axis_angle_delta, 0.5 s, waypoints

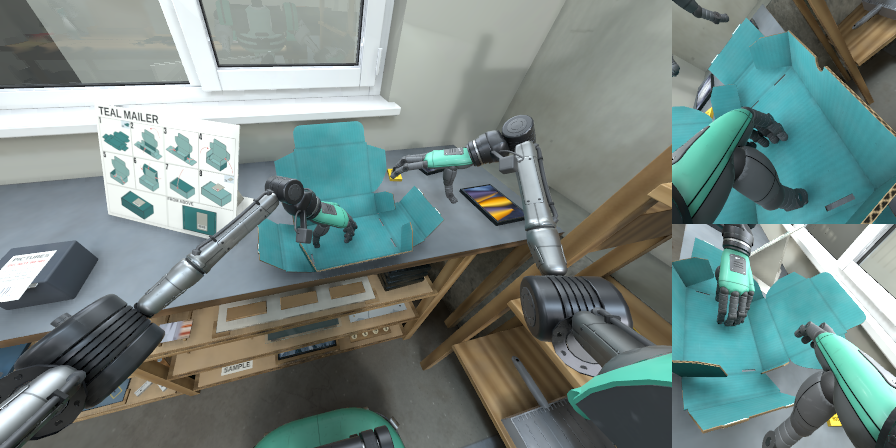R 574 -342 908, 8 19 -98, 53 82 20, 96, tips 15 -36 106, 21 130 107, 4 130 108, -12 130 105, -31 124 84. L 537 -103 797, 11 -1 -99, -8 100 -1, 69, tips 16 -2 124, 20 -83 125, 4 -89 125, -12 -90 122, -28 -90 109. Base. Head -12 36. Camera 154 -17 1261, 68 -16 -71, -20 -98 3

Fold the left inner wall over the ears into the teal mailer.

right position: 0.1 2.5 -0.1; rotation: -0.11 0.16 -0.98 23.1; thumb: 0.0 0.0 0.0; index: 0.0 0.0 0.0; middle: 0.0 0.0 0.0; ring: 0.0 0.0 0.0; little: 0.0 0.1 -0.1
left position: 0.0 0.1 -1.3; rotation: 0.88 0.42 -0.22 0.7; gripper: 6.8; thumb: 0.0 -0.3 0.0; index: 0.0 -0.5 0.1; middle: 0.0 0.0 0.0; ring: 0.0 0.0 0.0; little: 0.0 -0.2 0.0
base: 0.0 0.0 0.0
